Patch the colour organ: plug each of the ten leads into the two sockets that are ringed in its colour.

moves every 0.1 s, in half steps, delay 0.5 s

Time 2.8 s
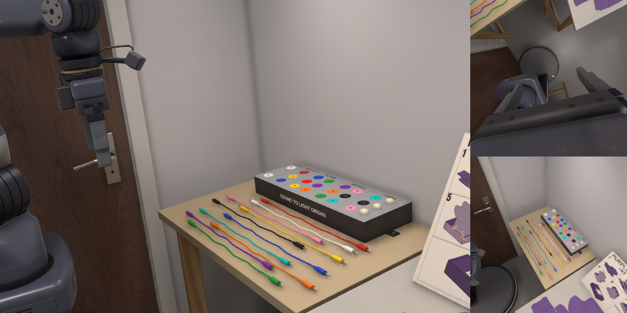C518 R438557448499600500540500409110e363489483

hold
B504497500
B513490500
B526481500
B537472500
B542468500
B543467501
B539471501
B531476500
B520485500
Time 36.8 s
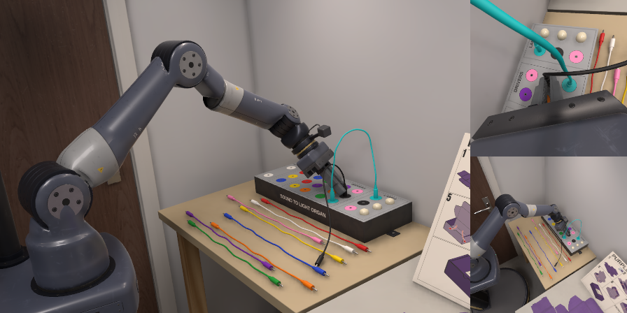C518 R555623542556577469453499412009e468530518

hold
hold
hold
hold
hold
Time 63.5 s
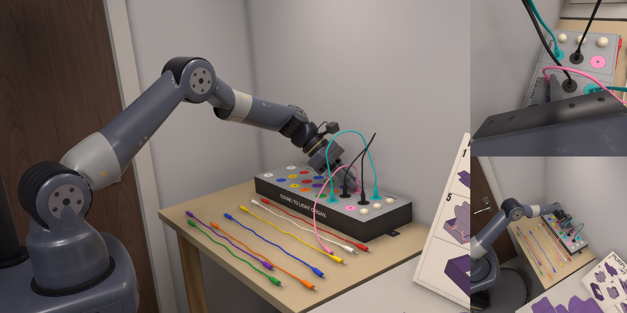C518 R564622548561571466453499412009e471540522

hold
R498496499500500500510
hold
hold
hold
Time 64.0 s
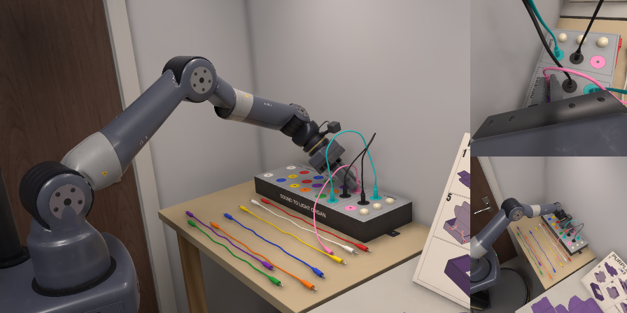C518 R565622548560573467453499412009e471539521

R489488501
R474470510
R462458515499498502500
R458458517496494505500
R455460514490486512500
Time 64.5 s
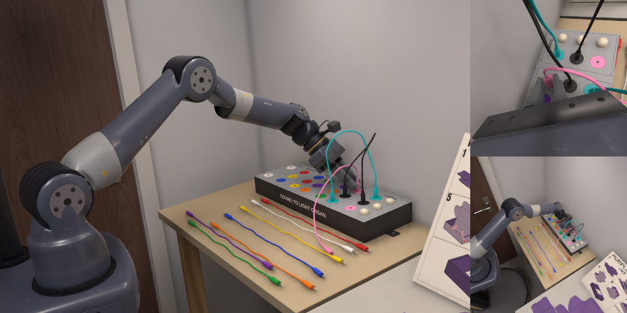C518 R565622548560573467453499412019e471539521

R450462511481476520500
R449462505474470525500
R449462499472466528500
R449464489472464531500
R449468477469464531500
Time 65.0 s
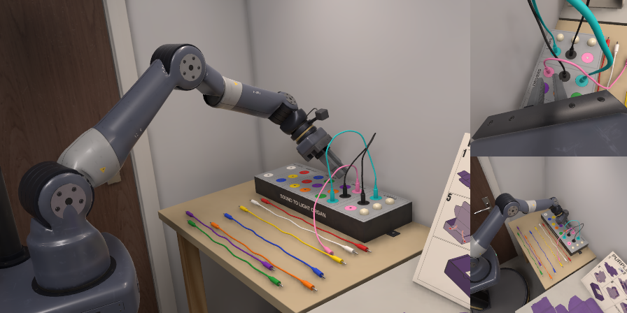C518 R556613552559574467456495410019e466532522

R455474463470464530500
R465482451470466530500
R474486440470464530500
R481494438472464531500
R485498436470464530500
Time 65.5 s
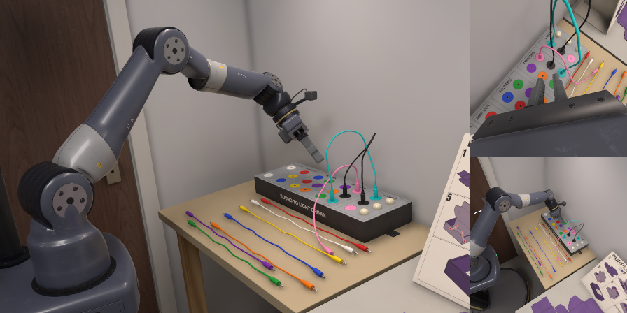C518 R542604552550579465491465407019e459522520

R491502436470466530500
R491506436470464530500
R495508434470464530500
R496512435470464530500
R498516439470464530500
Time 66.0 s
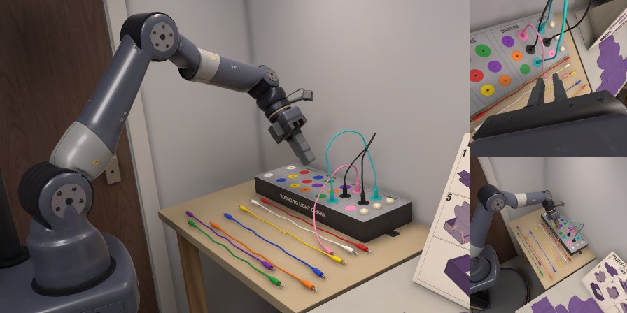C518 R535600538540581458534444424019e455515514

R499520442470464530500
R500526443470464530500
R501534452470464530500
R500542459470464530500
R501548467470464530500
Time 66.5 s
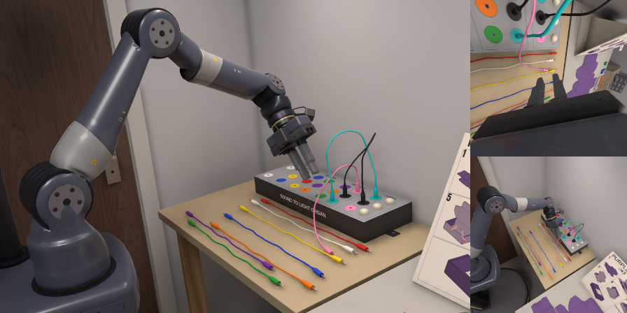C518 R533603520533578447571443459019e456513509

R501554477472464528500
R500558484474468525500
R499560492478474521500
R498556496487484513500
R500548497495494506500
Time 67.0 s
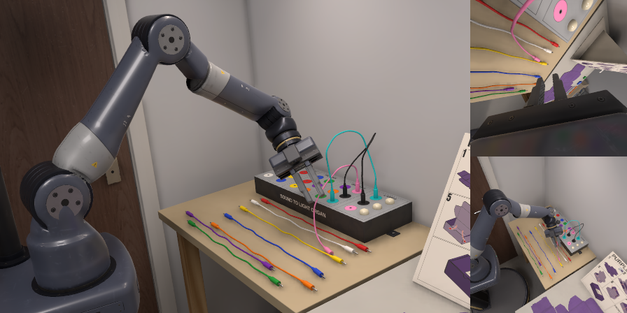C518 R534612507531571437592461502019e461516508

R500534497499498502500
R498516499
hold
hold
hold
